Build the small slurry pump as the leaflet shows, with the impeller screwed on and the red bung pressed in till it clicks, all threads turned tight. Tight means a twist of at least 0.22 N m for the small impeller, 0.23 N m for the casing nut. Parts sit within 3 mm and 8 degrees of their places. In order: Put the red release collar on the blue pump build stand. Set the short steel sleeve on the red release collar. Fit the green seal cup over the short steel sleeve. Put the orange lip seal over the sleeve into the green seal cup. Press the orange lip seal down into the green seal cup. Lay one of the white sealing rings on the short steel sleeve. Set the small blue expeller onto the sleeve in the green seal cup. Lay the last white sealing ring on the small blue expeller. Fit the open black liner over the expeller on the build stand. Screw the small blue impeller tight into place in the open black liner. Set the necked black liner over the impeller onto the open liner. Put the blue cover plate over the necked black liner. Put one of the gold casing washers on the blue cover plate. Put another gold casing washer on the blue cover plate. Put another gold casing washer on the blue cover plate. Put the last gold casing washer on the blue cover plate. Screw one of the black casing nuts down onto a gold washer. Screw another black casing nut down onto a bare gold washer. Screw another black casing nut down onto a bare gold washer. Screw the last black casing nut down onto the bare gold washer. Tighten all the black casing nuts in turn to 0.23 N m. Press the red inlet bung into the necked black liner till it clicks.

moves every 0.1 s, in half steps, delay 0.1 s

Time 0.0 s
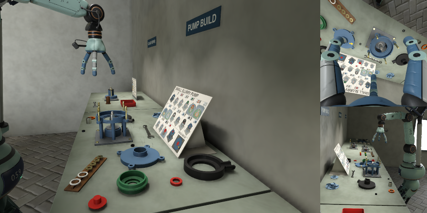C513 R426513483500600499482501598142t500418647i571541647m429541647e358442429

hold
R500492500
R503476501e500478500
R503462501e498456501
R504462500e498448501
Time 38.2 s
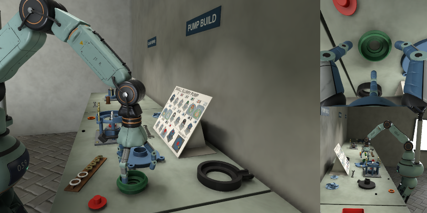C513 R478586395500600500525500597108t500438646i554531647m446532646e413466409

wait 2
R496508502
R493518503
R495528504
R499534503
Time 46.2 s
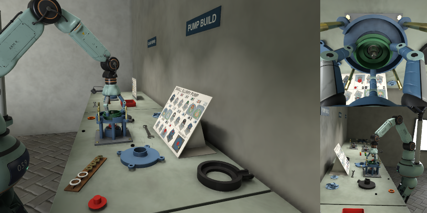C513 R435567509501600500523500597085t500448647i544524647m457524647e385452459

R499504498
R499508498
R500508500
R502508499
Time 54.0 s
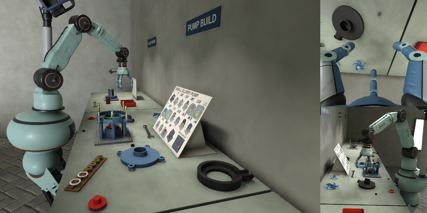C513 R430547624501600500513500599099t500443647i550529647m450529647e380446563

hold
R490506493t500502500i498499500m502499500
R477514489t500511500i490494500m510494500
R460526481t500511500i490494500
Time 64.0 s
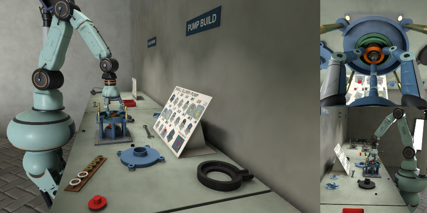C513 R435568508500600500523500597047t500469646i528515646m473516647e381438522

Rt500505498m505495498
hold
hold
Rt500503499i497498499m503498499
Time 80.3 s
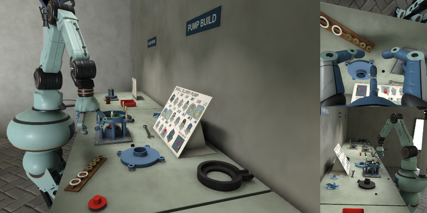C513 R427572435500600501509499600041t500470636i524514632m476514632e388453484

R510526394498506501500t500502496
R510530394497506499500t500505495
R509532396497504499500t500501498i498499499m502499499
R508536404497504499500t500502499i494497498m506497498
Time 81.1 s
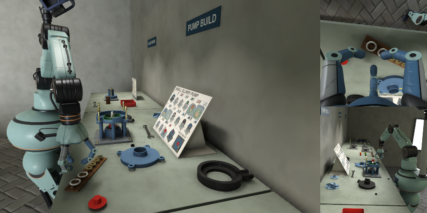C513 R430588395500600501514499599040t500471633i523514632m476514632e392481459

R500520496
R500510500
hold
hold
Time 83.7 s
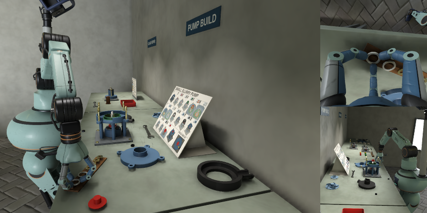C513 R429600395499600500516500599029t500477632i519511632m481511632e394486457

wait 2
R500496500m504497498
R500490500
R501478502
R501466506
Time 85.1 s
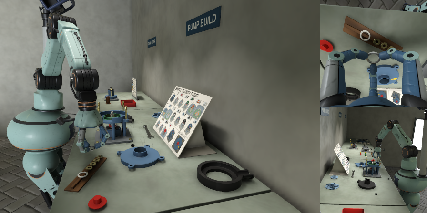C513 R438577421499600499518501598029t500477632i519511632m481510633e394461479

R518464600502502499500
R512466601503502501500
R505468601503502501500
R501468601
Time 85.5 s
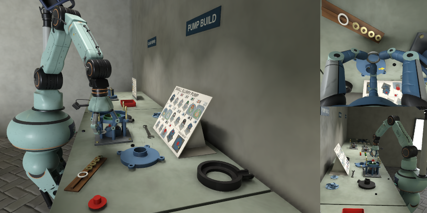C513 R442569443500600499519501598029t500477632i520510633m481510632e392451493

R496468601502502499500
R493470603
R490470602503502501500
R486472603
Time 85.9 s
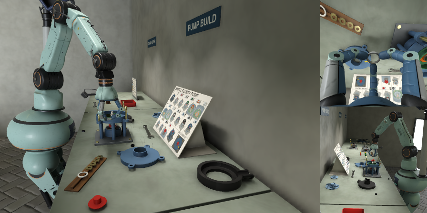C513 R441562466500600499520501598029t500477632i520510633m481510632e385442507

R485474604503502501500
R484476602
R482484603
R484496602501502502500
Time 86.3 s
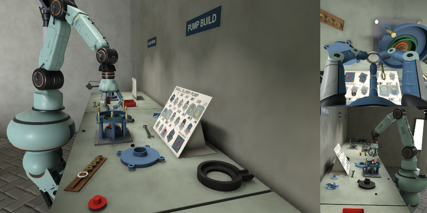C513 R438556489500600500522500598029t500477632i520510633m481510632e376437519

R486518593
R488540578502502499500i496497498m503497498
R493550547
R498550519
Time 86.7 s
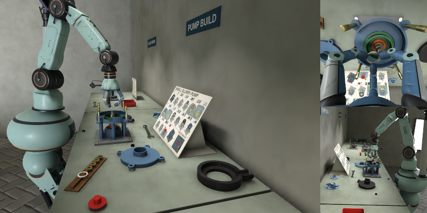C513 R435561507500600499523501597029t500477632i520510633m481510632e376436523

R499538503
R500522500
R500510500
hold
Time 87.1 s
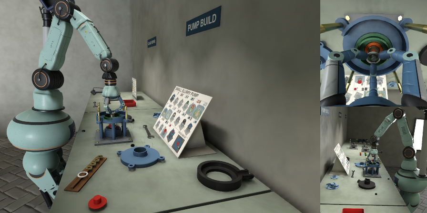C513 R435568509500600500523500597029t500477632i520510633m481510632e381438522

hold
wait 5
R501502502
R503504501
R502504499501500502500
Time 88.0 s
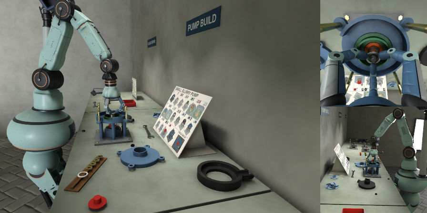C513 R435569509500600500523500597029t500477632i520510633m481510632e381438522

R500506500
R500506500
R500506500
R500506500
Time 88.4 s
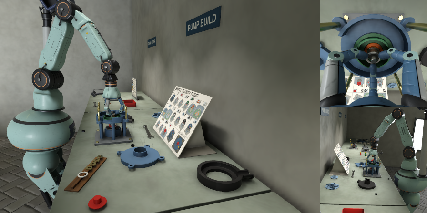C513 R435570509499600500523500597029t500477632i520510633m481510632e383439522

R500508500
R500510500
R500508500
hold
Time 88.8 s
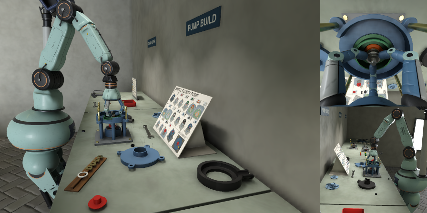C513 R435572509499600500523500597029t500477632i520510633m481509632e384440522

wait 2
Rt500502499i498498498m501499499
Rt500499500i499500500m501500500
Rt500498500i502501500m498501500
Rt500495500i504502500m496502500
Rt500493500i508505500m492505500
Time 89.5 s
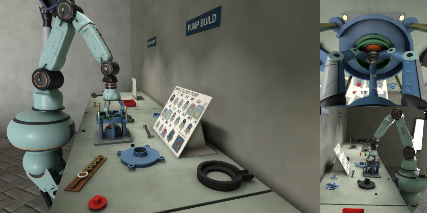C513 R435572509500600500523500597030t500476632i520510633m480510632e384440522

Ri506505500
Rm496504500
hold
hold
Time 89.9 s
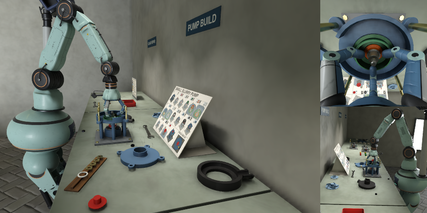C513 R435572509500600500523500597046t500469632i527515633m473515633e384440522

Rt500500501
R500496500
R500490500
R500482500
R501472502
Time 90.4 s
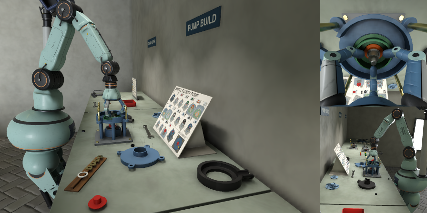C513 R435571509500600500523500597046t500469633i527515633m473515633e382439522

R507456506500502500500
R518440514500504500500
R533434529500504500500
R555438547500506500500
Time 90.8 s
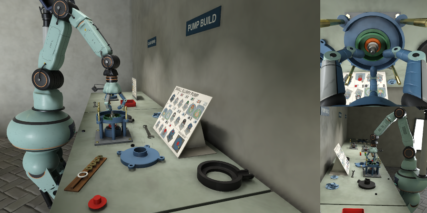C513 R438560511500600500525500597046t500469633i527515633m473515633e376436525

R572454559500508500500
R581472564500506500500
R581486566503506501500
R582494568503506501500
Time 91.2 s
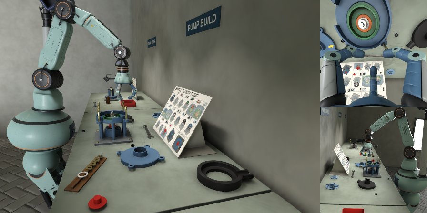C513 R454551524499600499530501595046t500469633i527515633m473515633e384439528

R584498567502506499500
R584500567501506497500
R583500569501508497500
R583500569502508499500
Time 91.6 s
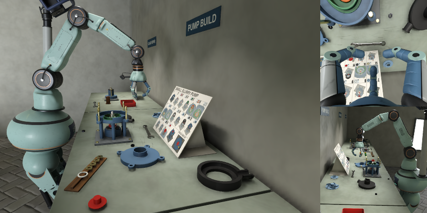C513 R470550536499600500534500594046t500469633i527515633m473515633e394445532

R584502567502506499500
R584506567502506499500
R584514567499506498500
R581526566499506498500
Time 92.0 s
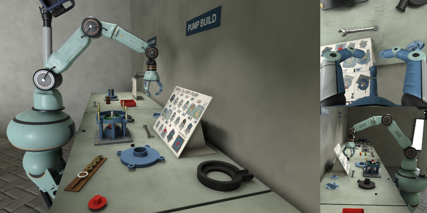C513 R491551553499600500540500592046t500469633i527515633m473515633e412461540

R577542561502506499500
R568560552502506499500
R558578544501506497500
R546592534501508497500
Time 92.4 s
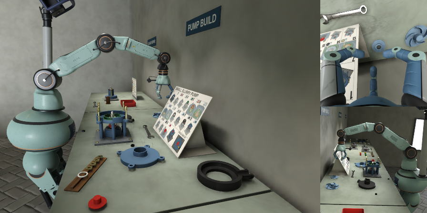C513 R505560565499600500543501590046t500469633i527515633m473515633e423478545

R536596525501508497500
R525596515501506497500
R517586508501504497500
R511570504
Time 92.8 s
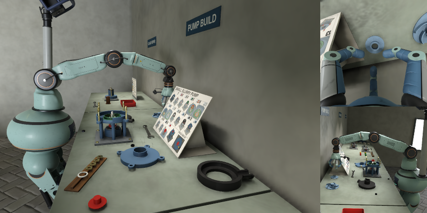C513 R513583570499600500549501587046t500469633i527515633m473515633e432502550

R505548502502502499500
R503530501
R502516499
R500506500499500498500
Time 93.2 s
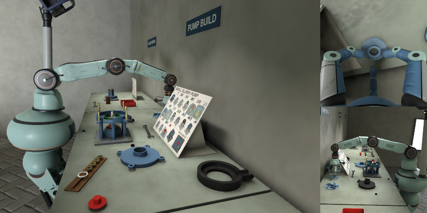C513 R515592571499600501550500587046t500469633i527515633m473515633e433507550

hold
R500498500
hold
hold
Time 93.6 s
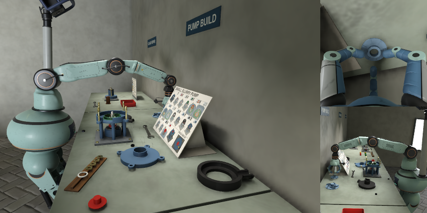C513 R515593571500600500550500587046t500469633i527515633m473515633e433506550

R500510500
R499520503
R499530503
R498534501
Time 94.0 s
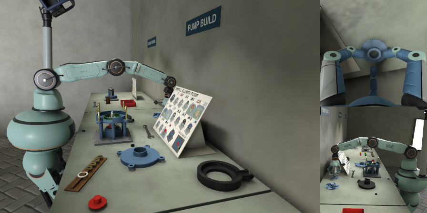C513 R514596571500600500550500587046t500469633i527515633m473515633e433508550

R500530500
R502518499
hold
hold
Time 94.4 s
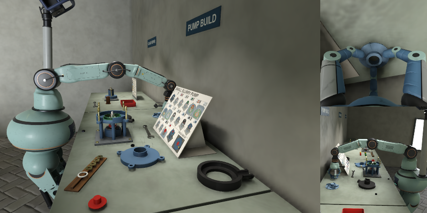C513 R514601571500600500550500587046t500469633i527515633m473515633e434512550

hold
hold
R500502500
R500504500
R500504500
R500500500
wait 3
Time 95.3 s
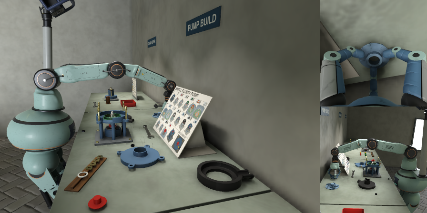C513 R514601571500600500550500587046t500469633i527515633m473515633e434512550

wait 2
Rt500503500i495498500m504498500
R499500503
Ri495498500m504498500
R500500500t500506500i496497500m504498500
Ri496497500m501500500
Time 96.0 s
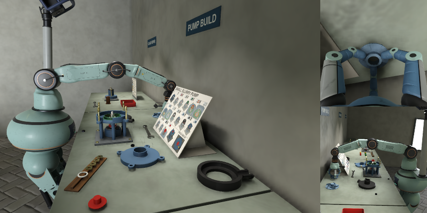C513 R514601571500600500550500587037t500473633i522513633m477513633e434512550

Ri500499500
Rt500500499i497498498m504498498
Rt500503497i492495495m509495495
Rt500505496i489494494m511493494
Ri490495495m509495495
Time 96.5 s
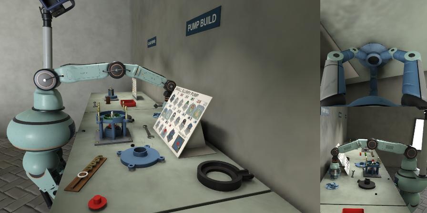C513 R514601571500600500550500587033t500475632i521512632m479512632e434512550

hold
hold
R500492500t500506497i490495495m509495495
R500484500m510495495
R497476499i490495494
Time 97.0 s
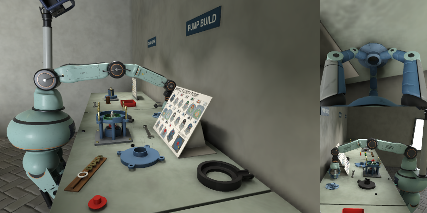C513 R514600571500600500550500587033t500475632i521512632m479512632e434511550

R496466500
R495442498500498500500t500507496i489495493m511494494
R491424495499496503500t500508496i488494493m512493493
R486406493498496501500
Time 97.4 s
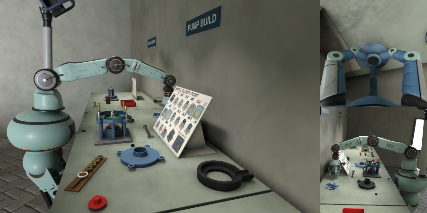C513 R513588571500600500548500588033t500475632i520512632m478512632e432502550

R482396491500494500500
R476390487500494500500
R472394482501494502500
R468396478501494502500
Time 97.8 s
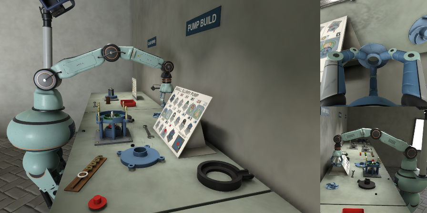C513 R508565568500600500544500590033t500475632i520512632m478512632e426483547

R460402470500494500500
R447414463498494501500
R439424454498494501500
R429444443501494502500
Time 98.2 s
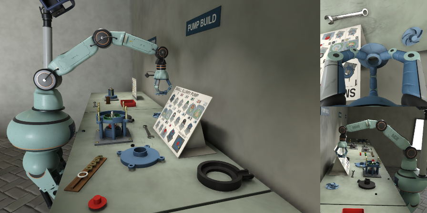C513 R498546560500600500540500591033t500475632i520512632m478512632e414464542

R421464435501494502500
R417486431498494501500
R417502431498494501500
R414508430499494503500
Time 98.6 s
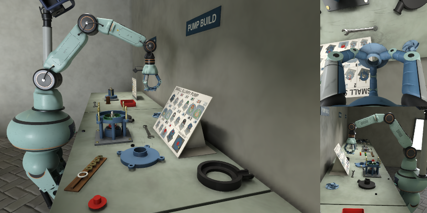C513 R480542546501600500536500593033t500475632i520512632m478512632e398448535

R416510429499494503500
R416510429498494501500
R417510431498494501500
R414512430498494501500
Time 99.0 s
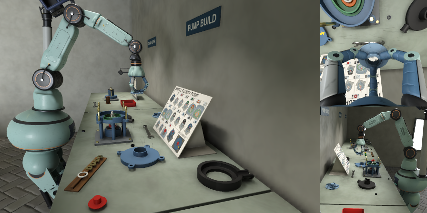C513 R461544530500600500532500595032t500475632i520512632m478512632e384439529

R417516431499494503500
R420524432499494503500
R423534434498494501500
R432550444498494501500
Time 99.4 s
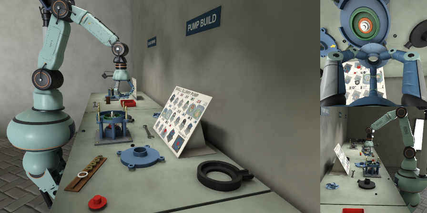C513 R443550515500600500527500596032t500475632i520512632m478511632e373435526

R446562455498494501500
R467562471
R485554487m513495493
R496538497
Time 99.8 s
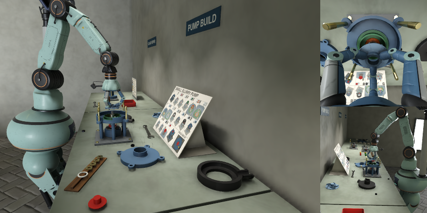C513 R435563509500600500524500597032t500475632i520512632m478512632e376436523

R500522500
R500510500
R500502500
hold
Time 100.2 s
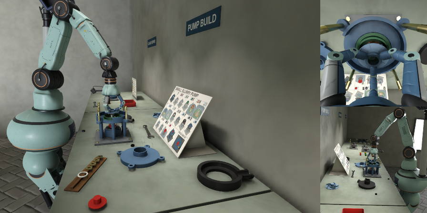C513 R434566509500600500524501597032t500475632i520512632m479512632e379437523

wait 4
R500500500
R502502499502498499500
R502504499
hold
R500502500
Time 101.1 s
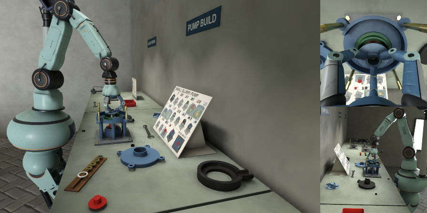C513 R435567509500600500524500597032t500475632i520512632m479512632e380438523

R498504501
R498506501
R500506500
R500506500
